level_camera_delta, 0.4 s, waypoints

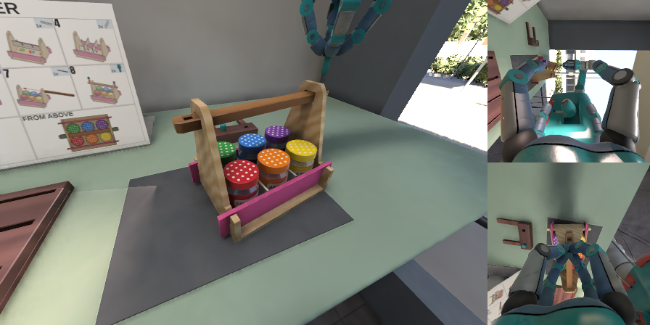R 108 8 247, 1 100 0, -24 0 -97, 7, tips 0 -10 122, 10 0 122, 0 11 122, -10 0 123. L -390 -30 82, 83 1 56, -39 -70 59, 91, tips 0 53 123, 52 0 123, 0 -52 124, -53 0 123. Base. Head -24 38. Camera 184, 0 62 79, 100 0 0

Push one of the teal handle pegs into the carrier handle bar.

R500508500499499499493t500530474i459500457m500460458r541500456 L500500500500500501501t500501500i500500500m500500500r500500500 B501500500
